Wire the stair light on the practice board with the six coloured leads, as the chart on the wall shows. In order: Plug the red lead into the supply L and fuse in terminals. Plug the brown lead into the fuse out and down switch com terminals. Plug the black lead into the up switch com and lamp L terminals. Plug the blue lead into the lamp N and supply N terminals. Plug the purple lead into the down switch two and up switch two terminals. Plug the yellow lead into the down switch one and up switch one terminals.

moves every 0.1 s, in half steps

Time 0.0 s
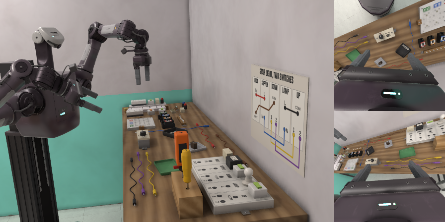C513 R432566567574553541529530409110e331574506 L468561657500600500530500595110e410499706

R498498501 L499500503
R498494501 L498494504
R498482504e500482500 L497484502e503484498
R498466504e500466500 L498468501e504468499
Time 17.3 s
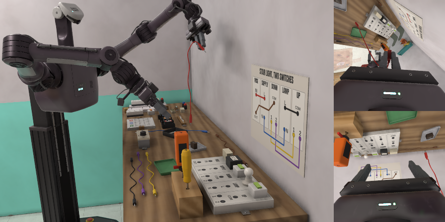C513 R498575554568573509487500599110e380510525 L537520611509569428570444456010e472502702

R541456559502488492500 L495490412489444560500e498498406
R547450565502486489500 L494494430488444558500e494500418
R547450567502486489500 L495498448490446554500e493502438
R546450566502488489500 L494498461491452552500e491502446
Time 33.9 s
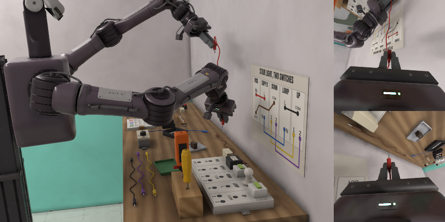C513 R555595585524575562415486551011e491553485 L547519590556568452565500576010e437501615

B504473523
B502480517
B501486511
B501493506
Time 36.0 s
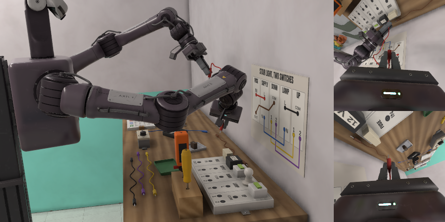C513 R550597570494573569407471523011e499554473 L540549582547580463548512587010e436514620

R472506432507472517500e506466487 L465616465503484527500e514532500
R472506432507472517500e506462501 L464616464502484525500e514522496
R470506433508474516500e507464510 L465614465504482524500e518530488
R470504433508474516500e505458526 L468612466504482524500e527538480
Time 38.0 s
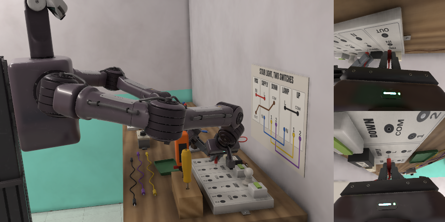C513 R539621549484569570402500478011e495554449 L537622565569571485521500598010e436551626

hold
R497498499 L497496499
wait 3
R497498502 L500496500
L501496502
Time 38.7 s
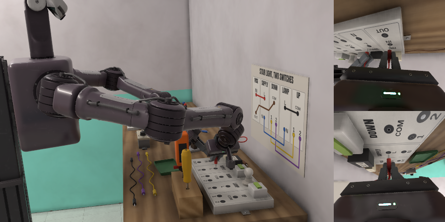C513 R539621549484569570402500478011e495554449 L537622565569571485521500598010e436551626

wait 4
L497498499
hold
hold
R496502505497500499500 L496500501
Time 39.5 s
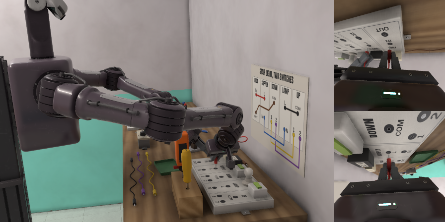C513 R539621549484569570402500478011e495554449 L538622565569571485521500598010e436551626

R496506508 L494502502
R494508506499500498500 L494504502
R496508501499500498500 L497506499
R497506499 L497508499
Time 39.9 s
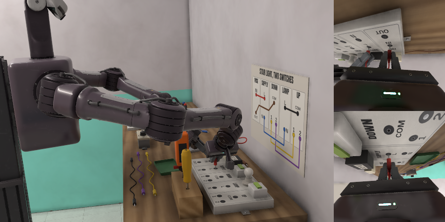C513 R539623550485570569402500478011e495555450 L537623565569571485521500598010e436551626

R497506499 L497508499
R496504501
hold
L497500499
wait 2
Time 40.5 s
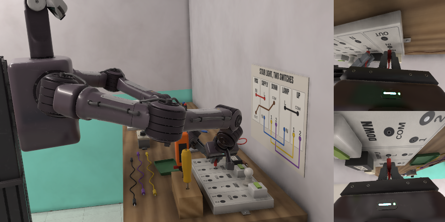C513 R539624550485570569402501478011e495555450 L537624565569571485521500598010e436552626

R497502499 L497502499
R497506499 L497504499501500502500
R497508499 L498506501
R499512498 L497510502
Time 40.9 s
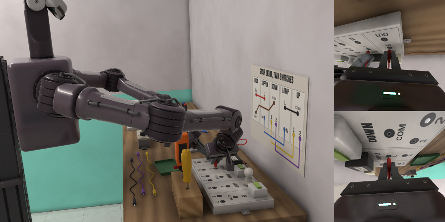C513 R539625550485570570402501478011e495555450 L537625565569571485521499598010e436552625

R499514498 L496512501
R499514496 L494514502
R499518496 L495516503e504502495
R501522494 L495520503e504502495
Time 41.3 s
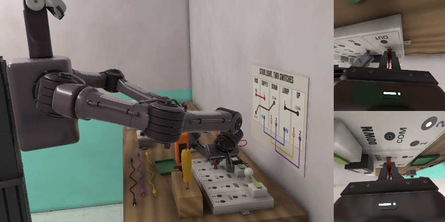C513 R539626550485569570402501478011e495556451 L537627565570570485521500598010e436553625

R501526494 L495522503e502506496
R503526493 L493522504e502508496
R504526492 L493526504e502506496
R504532492 L493530504
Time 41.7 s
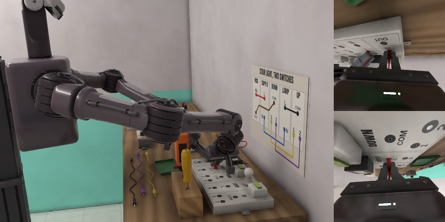C513 R539627550484569571403501478011e496557452 L537627565571569485521500598010e436553625

R506536491 L492534506
R503504501498500501500 L503502501500500500500
R502504499
R502504499497502499500
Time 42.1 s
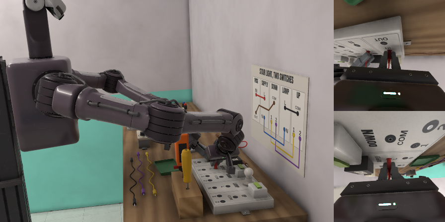C513 R539627550483569570403500477011e496557452 L537627565571569485521500598010e436553625

hold
hold
hold
R499500496496502498500 L503500501
R498496497496502498510 L503496501500500500510
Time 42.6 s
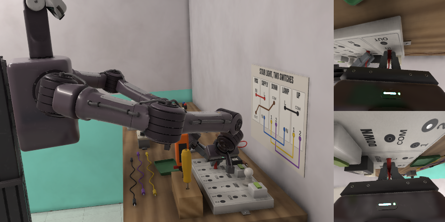C513 R539627550485570570402500478011e495557451 L537627565571569485521500598010e436553625

R498496497499500498509 L501496502500500500509
hold
hold
hold
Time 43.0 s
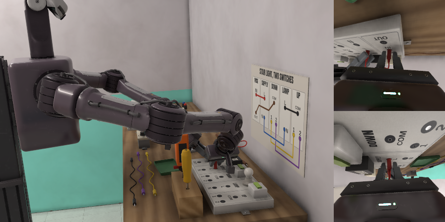C513 R539627549485570570402501478020e495556450 L538627565570569485522500598019e436553626

hold
hold
R498496501
R498494497 L494494502
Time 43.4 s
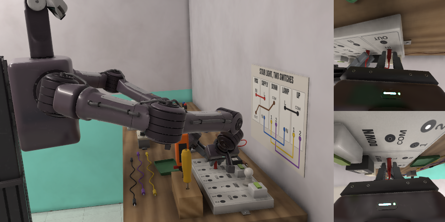C513 R539626549485570570402501478020e495556450 L538627565571569485521500598019e436553626

R500482486 L482482505
R503468472 L468468506
R507448460 L456450510e477472527
R507432452 L449434510e472464530
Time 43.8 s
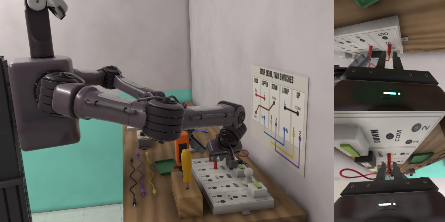C513 R541618542485570570402501478020e494553445 L530618567571569485521500598019e432549630

R502422453 L449424514e468462531
R495422456501496494500 L457418521501498502500
R477432455502484482500 L464422543501494504500
R463446455505472468500 L467430567500492507540
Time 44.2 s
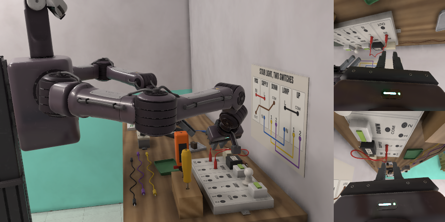C513 R540604533486571570404507473020e491546435 L523603572570570486519500598019e424541637

R476460463505462453500 L471436591500488507540e450462530
R506470472507456445500 L474442606500486507540
R549478487506452443500 L477446614500488507540
R579480500505452442503 L478448612502492506540
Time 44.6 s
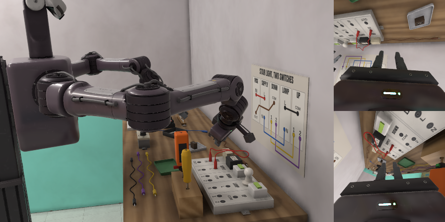C513 R541597526492572569427543447020e488542430 L517590593567573492511500599033e411535644

R575482505504452440500 L480448611502496503540
R554488503502452441500e517474529 L479450603500498500540e443484519
R526492500501452440500 L479456581500500500540
R506494498501452440500 L485466558500500500540
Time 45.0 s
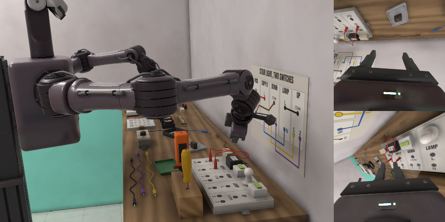C513 R554594527500573569483568428023e491537436 L513579617567574494509500600085e398531648

R501500497499452441500 L491482530500500500533
R502500499498452442500 L498496511
R502500499495452441500
R502498499495452441500 L499500498
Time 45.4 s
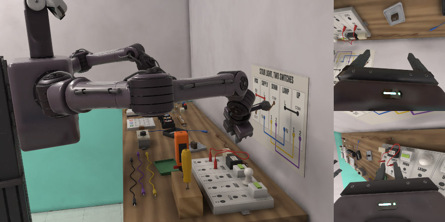C513 R555594527507573568540561431023e489535433 L513578620566575494509500600110e396531648

R508496502493452442500
R518492505493452442500
R527492508490452442500
R534490511489452443500
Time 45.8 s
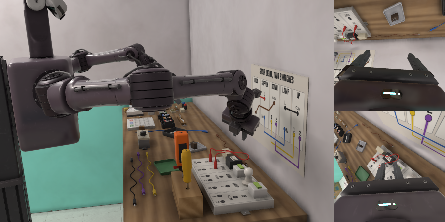C513 R560593528514573567582529451023e490532434 L512578619566575494509500600110e396531648

R525492510489456447500
R511494505489462454500
R502496499492474469500
R499496498496486483500e502488506
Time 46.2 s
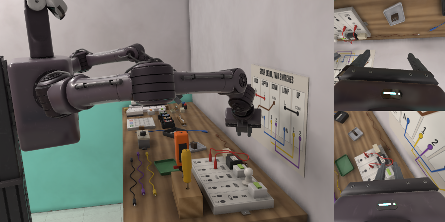C513 R563592529519573566596500473023e490530436 L512578619566575494509500600110e396531648

hold
hold
hold
R497500499500500500500
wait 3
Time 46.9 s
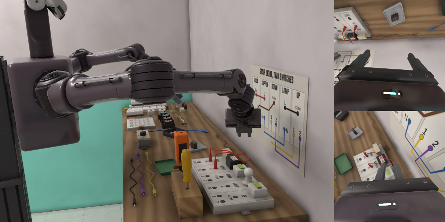C513 R563592529519573566596499474023e490528436 L512578619566575494509500600110e396531649

R498498497 L496498498
hold
hold
hold
B501503501
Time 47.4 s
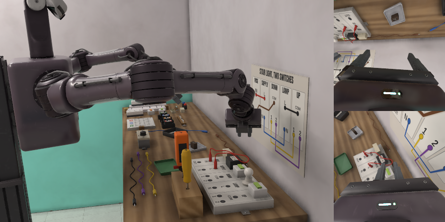C513 R563592529519573566596499474023e490528435 L512578619566575494509500600110e396531649

B504510505
B509521511
B513531518
B517541523
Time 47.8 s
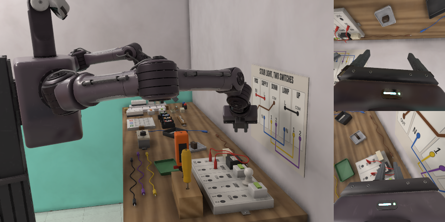C513 R563592542517572567597499477023e493528448 L509577631567575496506500600110e391531658

B520549526
B522555529
B523558531
B524559532
